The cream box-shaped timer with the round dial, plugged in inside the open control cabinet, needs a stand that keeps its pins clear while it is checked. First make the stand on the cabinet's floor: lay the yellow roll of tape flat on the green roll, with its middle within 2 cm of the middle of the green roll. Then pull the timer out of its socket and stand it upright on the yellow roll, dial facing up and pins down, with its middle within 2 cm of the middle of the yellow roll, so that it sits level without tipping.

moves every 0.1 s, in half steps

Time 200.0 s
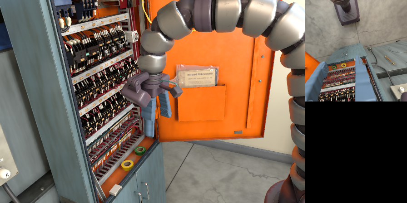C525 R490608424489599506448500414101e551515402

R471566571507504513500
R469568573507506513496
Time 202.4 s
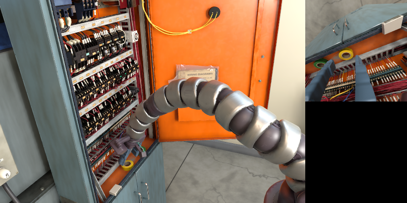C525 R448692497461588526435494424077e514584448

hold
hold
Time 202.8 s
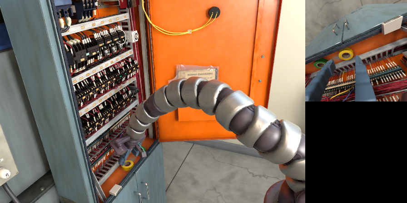C525 R448692497461588526435494424077e514584448

hold
R500496497
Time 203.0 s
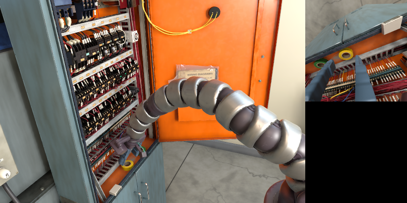C525 R448692497461588526435494424077e514584448

hold
hold
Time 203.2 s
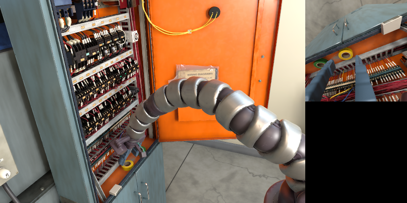C525 R448692497461588526435494424077e514584448

R497512507
R493526515
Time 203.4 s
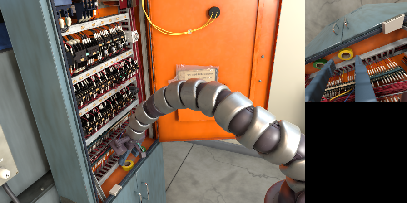C525 R447693497461588526435494424077e514585448

R492532514
R494528511
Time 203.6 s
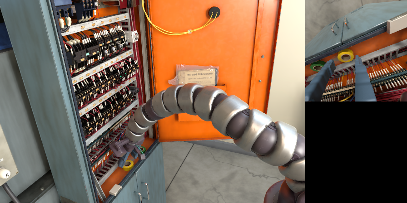C525 R446698499461589526435494424077e512590449

R495528506
R496524505502502501500
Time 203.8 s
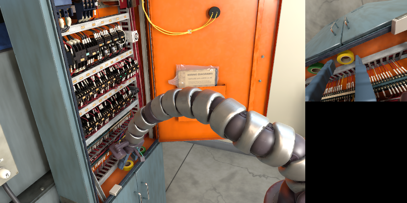C525 R445702500461588526435494424077e511593449

R499512502
hold
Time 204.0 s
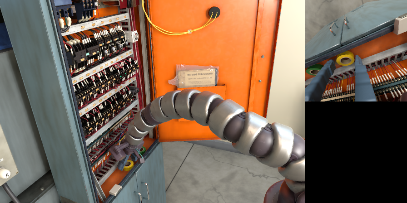C525 R445703500461588526435494425077e510595449

R503498497
hold
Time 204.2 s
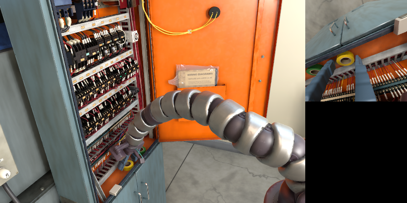C525 R445703500461588527435494425077e510595449

hold
hold
R501496498500500500460
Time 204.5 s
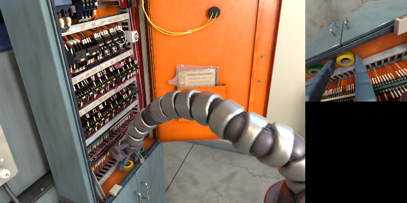C525 R445703500461588527435494425077e510595449

R501496498500500500460
R501496498500500500460
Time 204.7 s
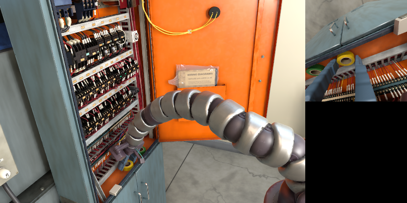C525 R445703500461588527435494425061e510595449

R501498498500500500460
R501496498500500500490
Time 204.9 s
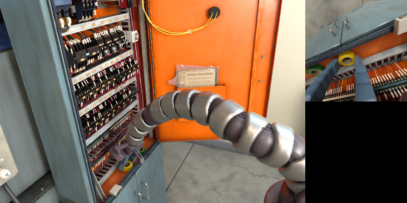C525 R445703500461588527435494425060e510595449

R501496498500500500490
R501482498502500501490
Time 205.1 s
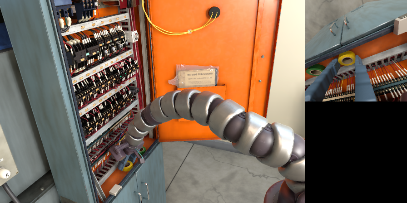C525 R445703500461588527435494424060e510595449

R503458500
R508442512
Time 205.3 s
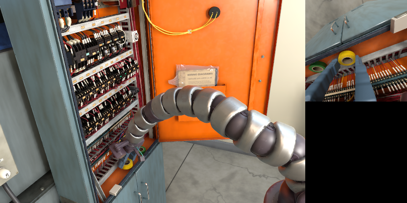C525 R445699500460588527435494424060e511592449

R520442536
R532462559
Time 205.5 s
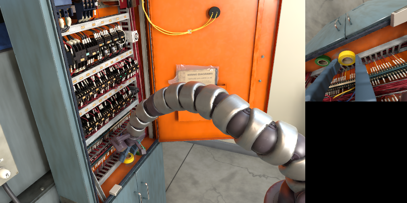C525 R448692506461588527435494424060e514588450

R539486575
R544502582500500500500
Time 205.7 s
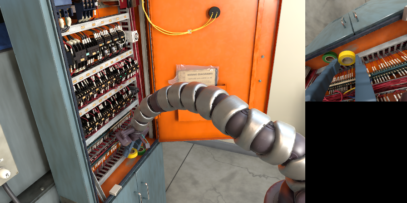C525 R452692512461588526435494424060e516589455

R542502582
R539502570
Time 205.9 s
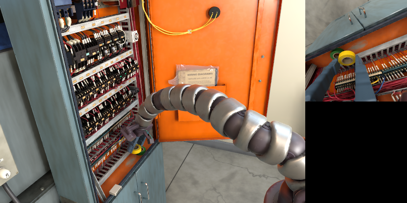C525 R457693524461588526435494424060e519593461

R530500555
R518496535502500501500
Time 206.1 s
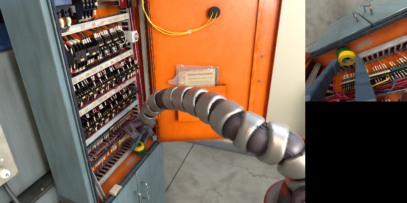C525 R460693529461588526435494424060e521596464

R507496513
hold
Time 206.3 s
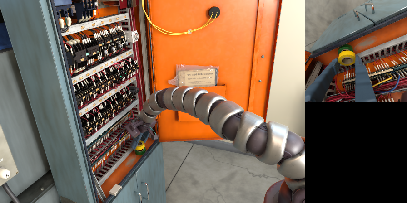C525 R460693530460588526435493424060e522597466

hold
hold
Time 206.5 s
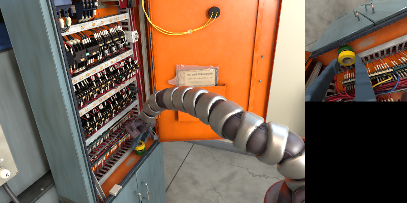C525 R460693530461588526435494424060e522597466

R504514501
R506528505501500498500
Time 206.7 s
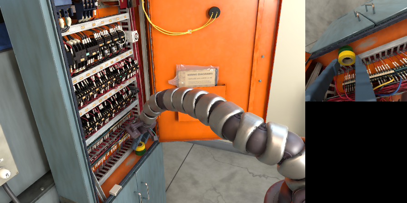C525 R461696530461588526435494424060e522598466

R506526505
R502508501
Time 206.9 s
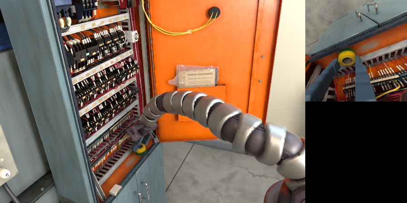C525 R461698531461588527435494424060e521601466

hold
hold
R501498498500500500510
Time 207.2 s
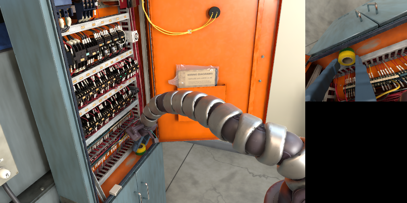C525 R461698531461588527435494424060e521601466

R501498498500500500509
hold
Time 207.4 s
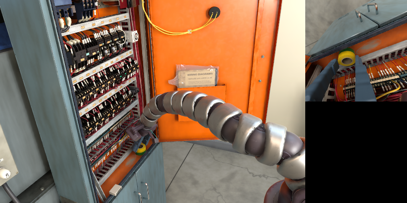C525 R461699531461588527435494424065e521601466

R500494497
R501482493
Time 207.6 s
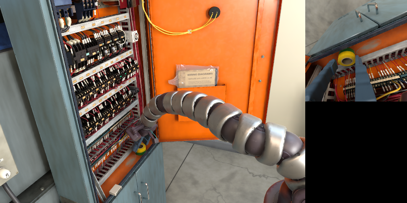C525 R461699531461588527435494424069e521601466

R503464487499500502500
R513442480499504504500
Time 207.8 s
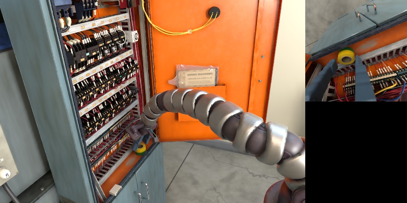C525 R461695530461588527435494424069e522597466

R527424473497510507500
R535410469493516515500
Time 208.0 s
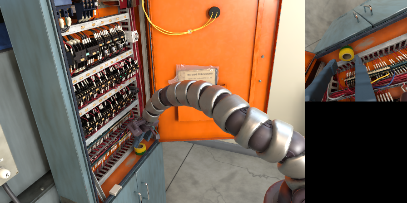C525 R464688527459587528433491427069e527588464

R544410474489520520500
R548412479488522521500
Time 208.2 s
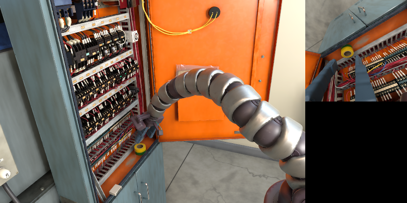C525 R469678524454584529428484432069e536578464

R548412482487524523500
R543410485488524524500
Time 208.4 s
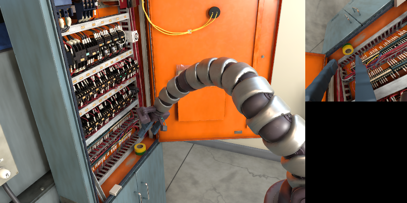C525 R473671523451582529425477438069e546570463

R533406488488522524500
R519400495490520525500
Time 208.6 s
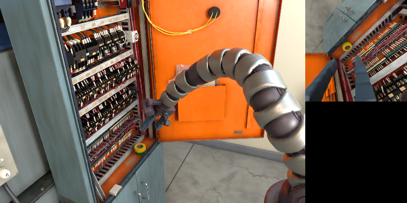C525 R477658521445577532422465448069e555563462

R508398499491520527500
R502394501493522528500
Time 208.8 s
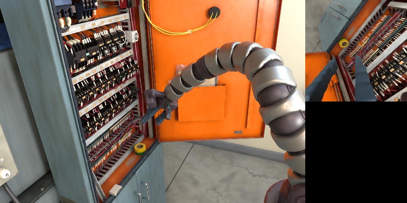C525 R478647522440572534422456456069e562557460

R497394500495522529500
R496390505496522530500
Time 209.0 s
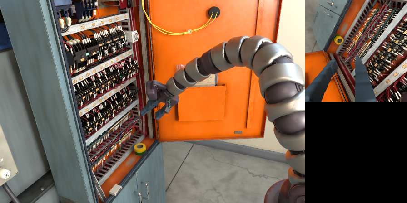C525 R478636522436566539424447464069e567552458

R496392505496520530500
R498394506497520529500
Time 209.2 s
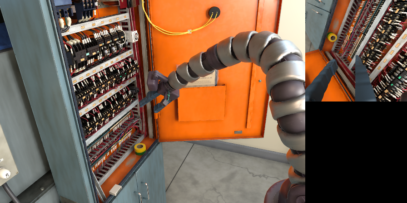C525 R478624523432559543427438471069e571548455

R500396510497520529500
R501396511499520530500
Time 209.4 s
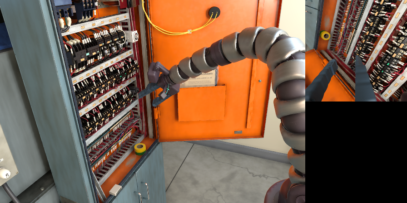C525 R478616524430554547431432476069e574545452

R503394515499522530500
R505398517499520530500
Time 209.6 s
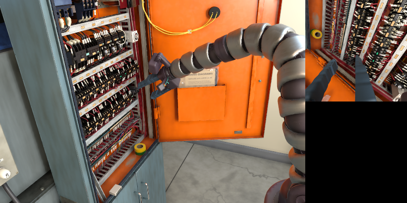C525 R478602526429545554439423483069e576541449

R506400518501520531500
R508398522501520531500
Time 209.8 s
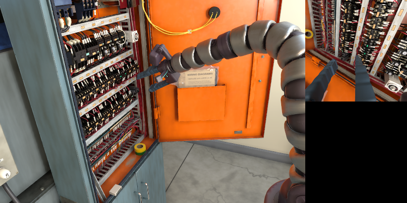C525 R479591528428537559447416488069e578539447

R506400521499520530500
R508402522502522530500
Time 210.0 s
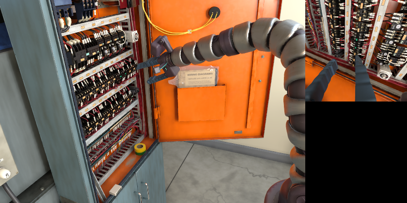C525 R479580531429530564456411493069e579537445

R510402523502522530500
R508404522501520531500
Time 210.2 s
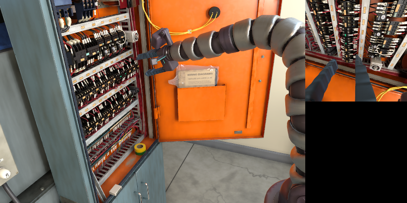C525 R480570534432522569465406496069e578534443

R507402523502520532500
R506408525503520531500e482498493
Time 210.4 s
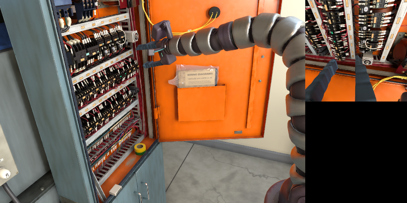C525 R481560537435515574477403499069e577533442

R503412525502520530500e473498496
R501422524501520527500e471502497
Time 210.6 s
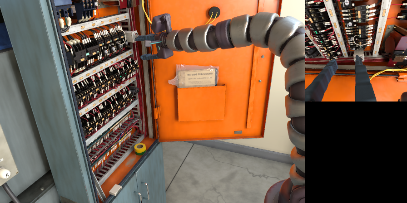C525 R481551540439508579488401500069e574532441

R500438516502516522500e473504499
R501456511505510517500e480504499
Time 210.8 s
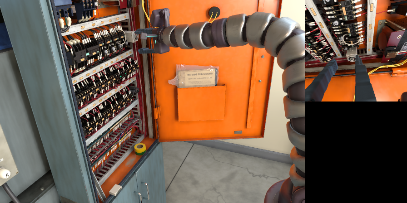C525 R481544542444503582496400501069e571532440

R500478503504506508500e488504498
Re496508502
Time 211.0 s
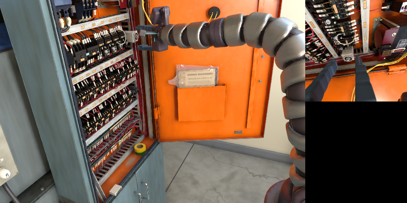C525 R481542543445500584500400500069e570532440

R499498494500500500500
hold
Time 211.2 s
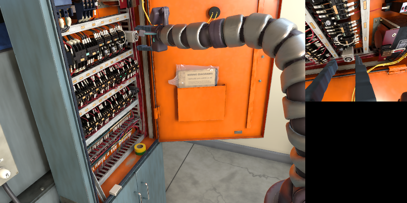C525 R481542543445500584500400500069e570532440

hold
R484502513
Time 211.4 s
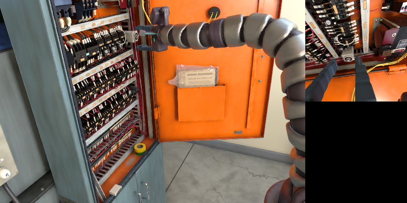C525 R481542543445500584500400500069e570532440

R469506532502502501500
R465508541
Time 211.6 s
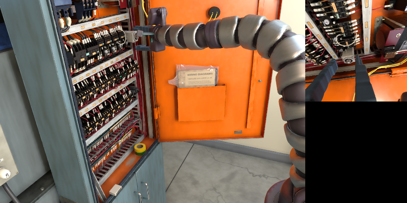C525 R477543547446500584500400500069e564534442

R474498538
R478496536
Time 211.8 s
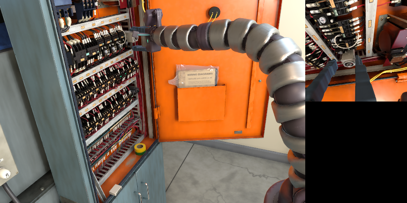C525 R474544551446500584500400500069e559536444

R481496533502500501493
R488498518
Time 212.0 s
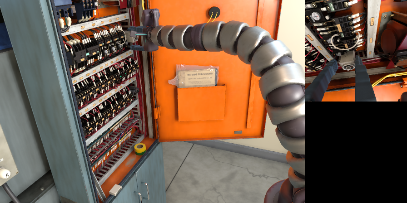C525 R471544556446500584500400500064e555538446

R499498504
hold
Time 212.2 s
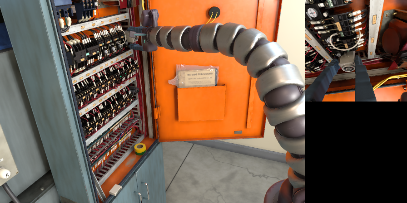C525 R471544557446500584500400500062e554539447

R501496496
hold
